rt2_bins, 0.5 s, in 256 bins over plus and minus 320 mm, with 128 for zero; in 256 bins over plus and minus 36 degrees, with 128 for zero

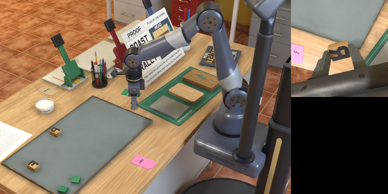R 429 215 153, 0 1 -100, 59 -81 0, 41. Base. Camera -407 1393 1189, 45 -69 -57, -83 -55 0

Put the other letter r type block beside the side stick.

0 121 73 130 128 129 175 174 128 128 128
